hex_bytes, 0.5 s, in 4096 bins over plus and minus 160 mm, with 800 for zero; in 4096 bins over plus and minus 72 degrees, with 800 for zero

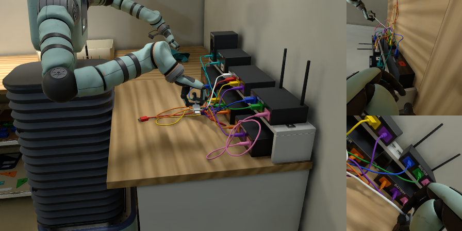R 64 408 919, 10 99 -10, 99 -11 -7, 0, tips 15 31 89, 16 43 91, 6 38 53. L 17 412 1683, 60 79 14, -23 0 97, 8, tips 14 -25 90, 15 -54 92, 6 -37 62. Base. Camera 531, -1 43 90, 100 2 0

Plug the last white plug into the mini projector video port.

DA881669279A7BF45AFE6800800800800800800800800800800800800800800800E85800800800800800800800800800800800800
